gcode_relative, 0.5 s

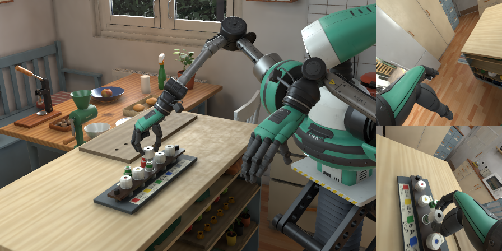R 465 -400 117, 0 -2 -100, 97 -24 0, 31, tips 15 21 124, 24 67 125, 6 68 126, -10 43 56, -22 42 51. L 443 170 298, 0 0 -100, -100 0 0, 96, tips 15 12 123, 21 -106 124, 4 -106 125, -13 -107 122, -28 -104 102. Base. Camera 1019 828 747, -46 -80 -38, -86 51 -2

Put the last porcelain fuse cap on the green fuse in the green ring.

T1 G91 G1 X-0.3 Y-0.1 Z-17.6 A-0.1 B0.3 C-0.1 S16.1
